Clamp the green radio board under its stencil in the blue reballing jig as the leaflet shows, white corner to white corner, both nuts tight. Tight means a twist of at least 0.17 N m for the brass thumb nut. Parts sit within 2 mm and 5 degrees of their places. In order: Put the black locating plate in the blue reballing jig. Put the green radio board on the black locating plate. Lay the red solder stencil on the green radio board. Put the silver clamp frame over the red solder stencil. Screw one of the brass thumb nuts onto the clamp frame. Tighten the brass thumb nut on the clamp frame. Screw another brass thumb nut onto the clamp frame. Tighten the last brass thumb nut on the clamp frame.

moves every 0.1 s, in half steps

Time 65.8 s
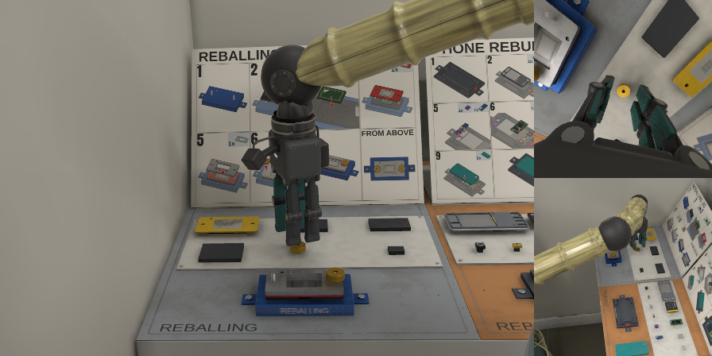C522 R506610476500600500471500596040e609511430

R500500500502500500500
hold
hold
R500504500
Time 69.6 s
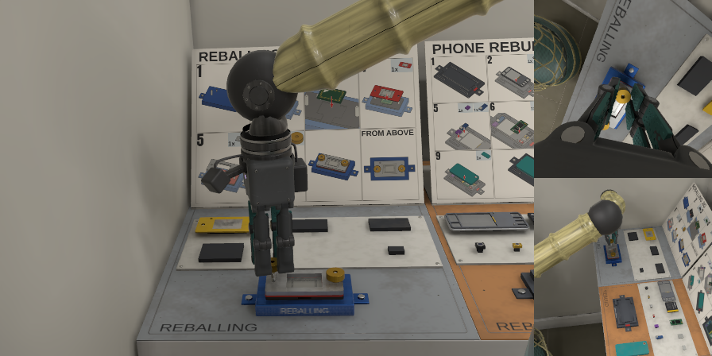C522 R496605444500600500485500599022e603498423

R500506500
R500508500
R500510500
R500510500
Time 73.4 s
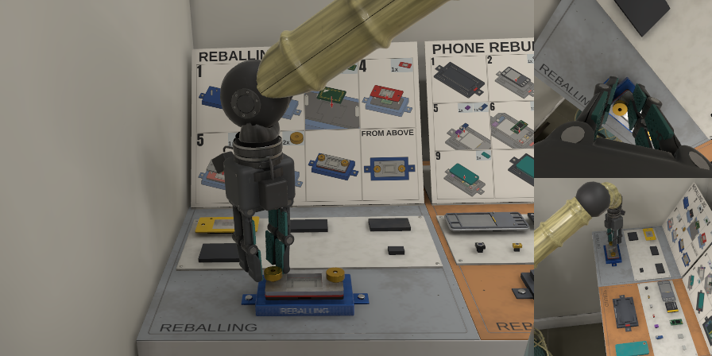C522 R494609448500600500589500545029e590487415

R521500448e511474485
R523500448e513474485
R520500467e515482491
R519498491e518494499
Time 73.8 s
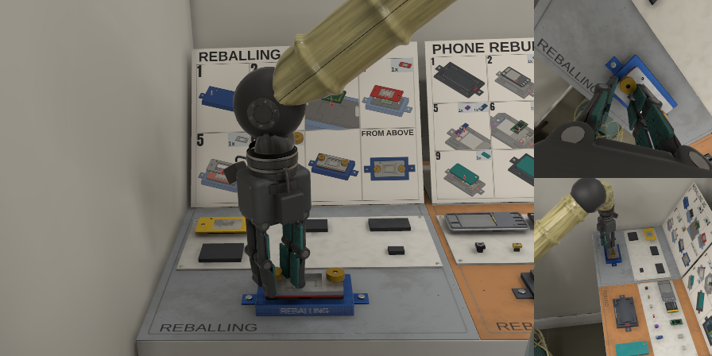C522 R498609439500600501589500545028e592482412

R509498519e513508507
R493500539e497520514
R481500551e487526517
R478500554e483526515
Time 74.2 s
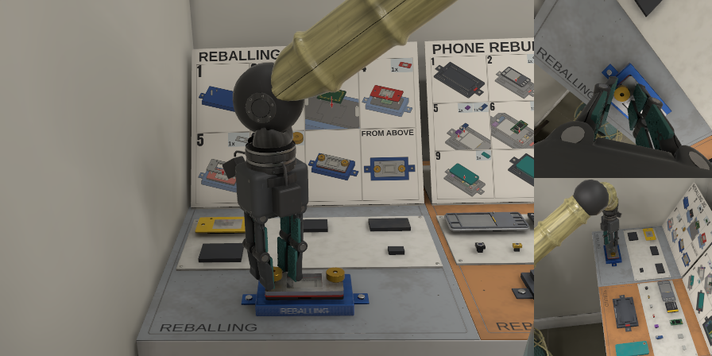C522 R497609445499600500589501546030e593485415

R478500536e480520507
R481500511e480508499
R493500482e487492493
R509500461e501478486
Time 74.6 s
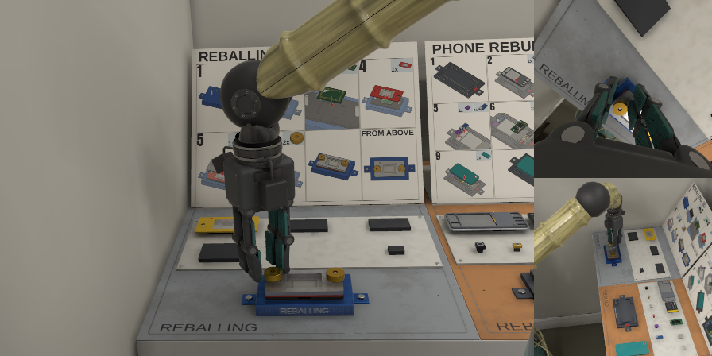C522 R494609448500600500589500545029e590487415

R521500448e511474483
R523500448e515474485
R520498467e515482491
R519498491e518494499
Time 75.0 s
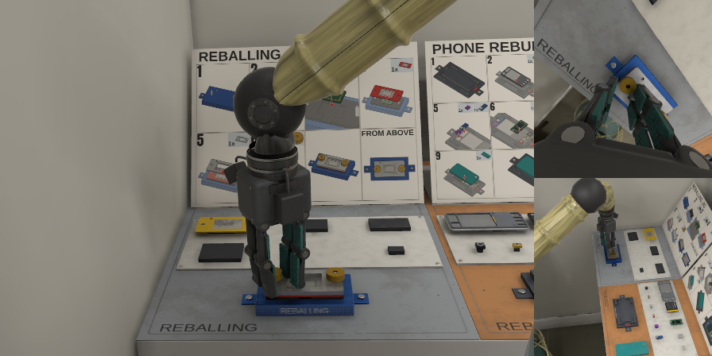C522 R498609439500600501589500545029e593482412

R509500519e511508507
R493500539e497520514
R481500551e487526517
R480500554e481526515
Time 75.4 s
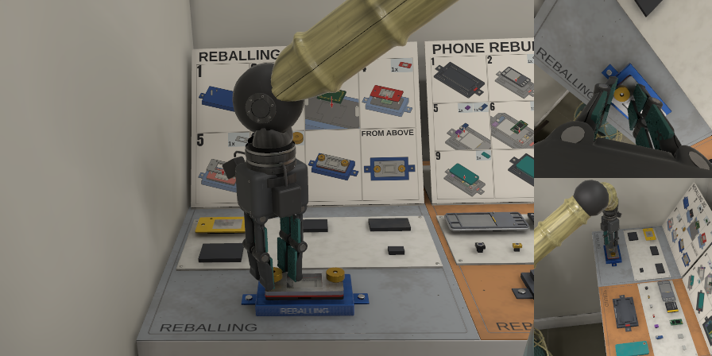C522 R497609445499600499589501546029e593485415

R480500535e478518507
R481500511e478506500
R491500483e487492491
R509500461e501480486
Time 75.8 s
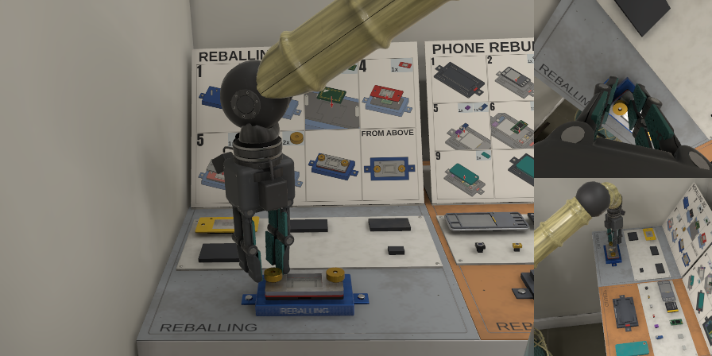C522 R493609448500600500589500545029e590487415

R521500448e511474485
R522500446e513474485
R522500464e515482491
R519498491e518496501
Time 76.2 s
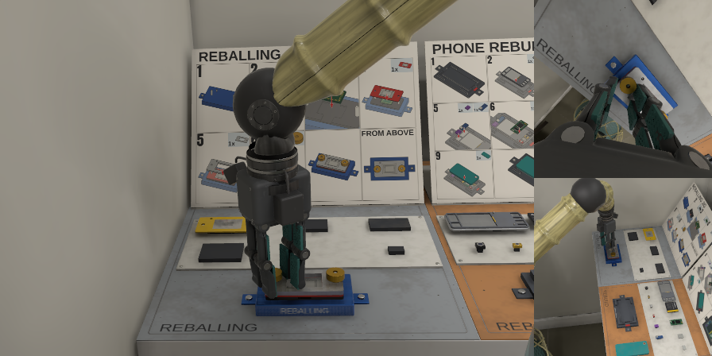C522 R498609439500600501589500545029e592482412

R509498519e513510509
R493500539e499522514
R481502551e487526517
R478502554e481526515
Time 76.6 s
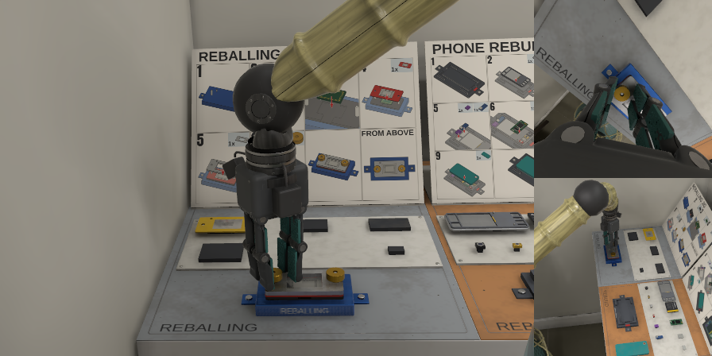C522 R497609445499600500589501546029e593485415

R478500536e480518507
R481500511e480508499
R493500482e487492493
R509500459e501478486
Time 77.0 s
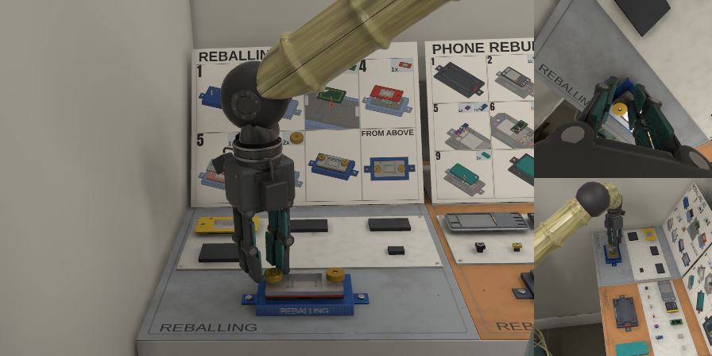C522 R493609448500600500589500545029e590487415

R521500448e511474483
R523500448e515474485
R522498466e515482491
R519498491e518494501
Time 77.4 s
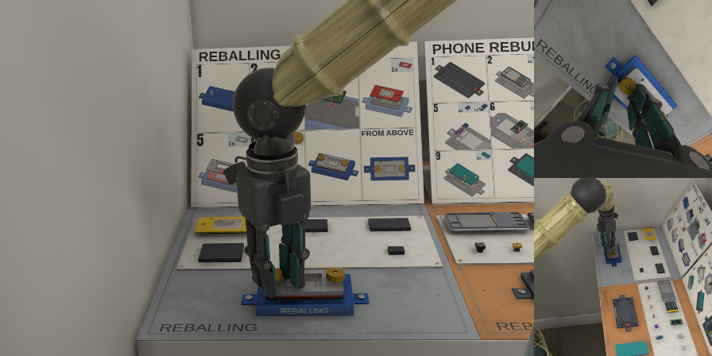C522 R498609439500600501589500545028e592481412

R507500518e513510509
R488502537e497522514
R482502533e489520511
R487500517e488508505
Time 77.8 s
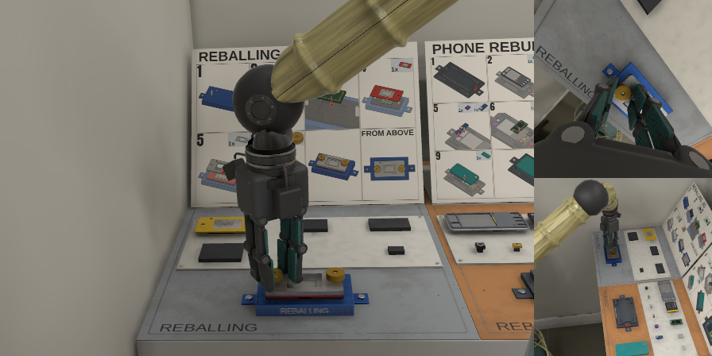C522 R497609444500600500589501546028e592485414

Re492500499
R498498498
hold
hold
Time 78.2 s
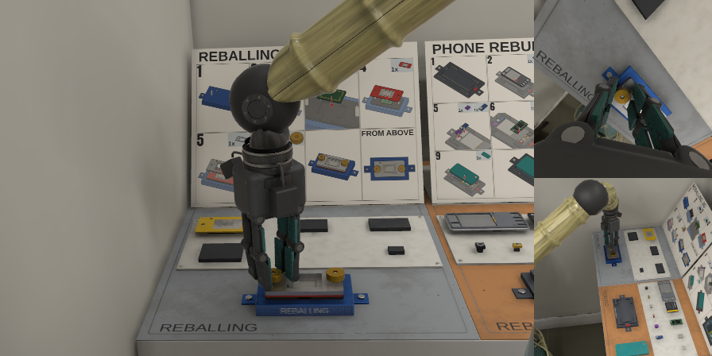C522 R496609444500600500589500545028e592485414

R500500500500524500486
R500500500500548500500e479482483
R498500498500554500500
R500500500502554500500e476478478
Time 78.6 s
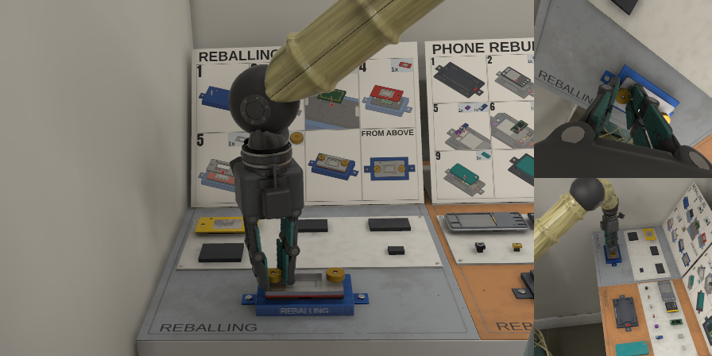C522 R496609444500600500598500519022e588481411

R502500502502554500500
R502500502500552500500
R500500500500500500500
hold
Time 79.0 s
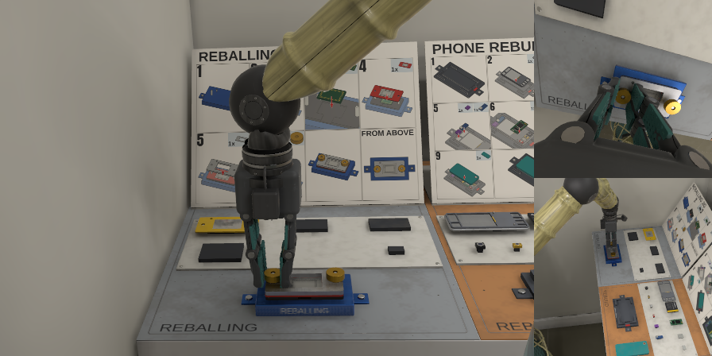C522 R496609444500600500600500494022e585479408

hold
hold
hold
R500500500500502500500
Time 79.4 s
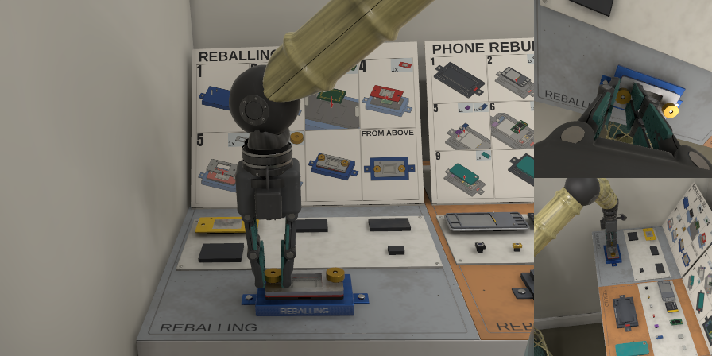C522 R496609444500600500600500498022e585479408

R500500500500522500500e494494494
R500500500500544500500
R500500500500556500500
R500500500502554500500e472482474
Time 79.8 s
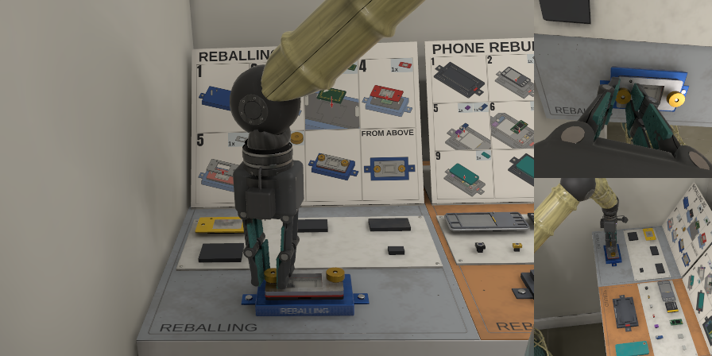C522 R496609444499600500595501467022e582476405

R500500500502534500500
hold
hold
R500500500500524500490
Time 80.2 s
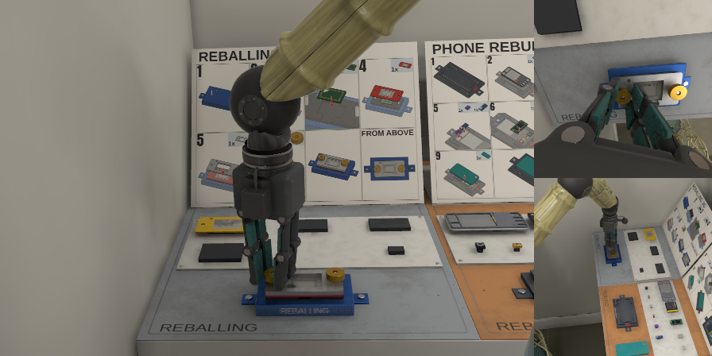C522 R496609444499600500590501456022e580475403

R500500500500548500500
R500500500500556500500
R500500500500552500500e472486476
R500500500500532500500
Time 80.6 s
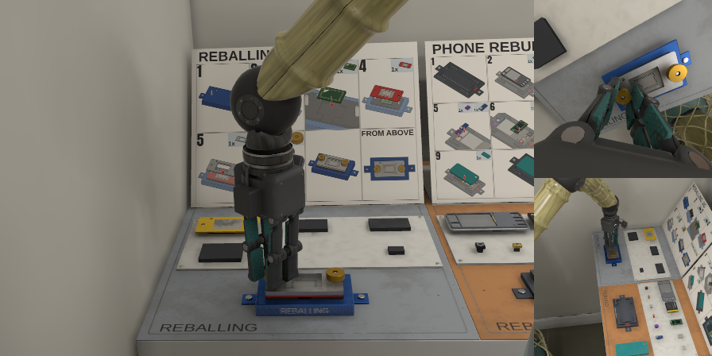C522 R496609444499600500567501426022e574472398

hold
hold
R500500500500502498514
hold
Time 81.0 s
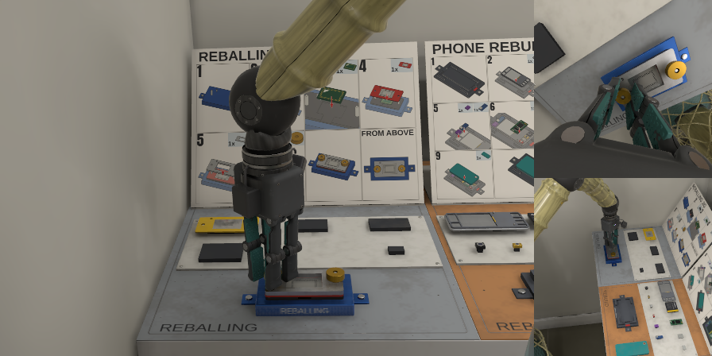C522 R496609444500600500566500425026e573471397

R500500500500500500500
hold
hold
hold
